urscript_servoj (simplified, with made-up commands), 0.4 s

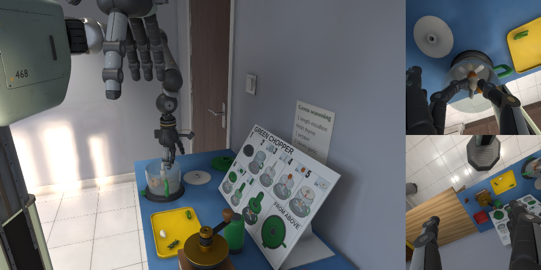R joints 154 34 -128 116 -72 46 72, 440 -199 1380, 0 0 -100, 0 100 0, 126, tips 0 -75 145, 23 74 147, 0 74 147, -23 74 147. L joints 91 58 -123 125 -63 -17 -124, 370 284 990, 0 0 -100, -11 -99 0, 14, tips 0 16 145, 23 -95 135, 0 -15 146, -23 -94 136. Torso joints 928. Base. Camera 584 -583 1436, -9 93 -35, 100 10 -1
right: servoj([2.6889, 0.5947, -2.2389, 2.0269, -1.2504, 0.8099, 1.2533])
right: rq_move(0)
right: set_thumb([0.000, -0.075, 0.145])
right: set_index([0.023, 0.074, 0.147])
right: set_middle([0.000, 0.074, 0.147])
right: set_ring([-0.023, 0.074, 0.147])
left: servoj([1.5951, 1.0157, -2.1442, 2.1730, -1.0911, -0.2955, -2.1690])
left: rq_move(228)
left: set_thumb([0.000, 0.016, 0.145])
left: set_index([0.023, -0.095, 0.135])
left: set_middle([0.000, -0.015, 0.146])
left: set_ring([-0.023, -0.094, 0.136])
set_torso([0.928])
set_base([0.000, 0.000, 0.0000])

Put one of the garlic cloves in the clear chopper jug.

right: servoj([2.6898, 0.5947, -2.2377, 2.0291, -1.2507, 0.8097, 1.2556])
left: servoj([1.4929, 1.0028, -2.1663, 2.0864, -0.9910, -0.3467, -2.2458])
left: rq_move(242)
left: set_thumb([0.000, 0.014, 0.144])
left: set_middle([0.000, -0.010, 0.145])
set_base([0.000, 0.000, 0.0001])
